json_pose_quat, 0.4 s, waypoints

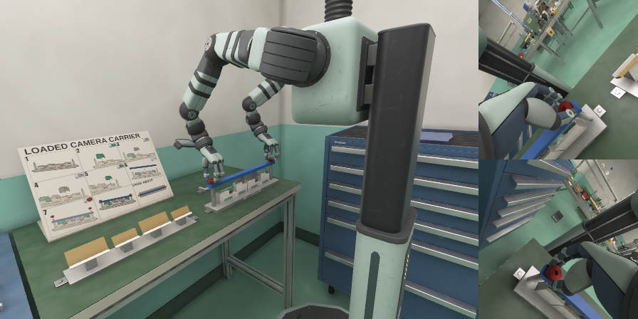R 399 -203 115, 0 0 -100, -100 7 0, 17, tips -2 24 102, 21 50 104, 6 57 105, -8 36 47. L 403 154 114, -1 1 -100, 100 -3 -1, 17, tips 27 -25 104, 20 -58 106, 3 -51 104, -9 -36 47. Base. Camera -203 681 391, 65 -72 -25, -75 -67 -4
{"right": {"position": [0.399, -0.203, 0.115], "rotation": [0.001, 0.683, -0.730, -0.001], "gripper": 0.017, "thumb": [-0.002, 0.024, 0.102], "index": [0.021, 0.050, 0.104], "middle": [0.006, 0.057, 0.105], "ring": [-0.008, 0.036, 0.047]}, "left": {"position": [0.403, 0.154, 0.114], "rotation": [0.008, -0.717, -0.697, 0.001], "gripper": 0.017, "thumb": [0.027, -0.025, 0.104], "index": [0.020, -0.058, 0.106], "middle": [0.003, -0.051, 0.104], "ring": [-0.009, -0.036, 0.047]}, "base": [0.000, 0.000, 0.000]}

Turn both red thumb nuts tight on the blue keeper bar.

{"right": {"position": [0.399, -0.203, 0.116], "rotation": [0.000, 0.604, -0.797, -0.003], "gripper": 0.000, "thumb": [0.023, 0.052, 0.091], "index": [0.018, 0.042, 0.101], "middle": [0.004, 0.040, 0.097], "ring": [-0.008, 0.035, 0.047]}, "left": {"position": [0.403, 0.153, 0.117], "rotation": [0.008, -0.786, -0.618, 0.002], "gripper": 0.001, "thumb": [0.007, -0.050, 0.093], "index": [0.018, -0.040, 0.100], "middle": [0.005, -0.043, 0.101], "ring": [-0.009, -0.037, 0.046]}}
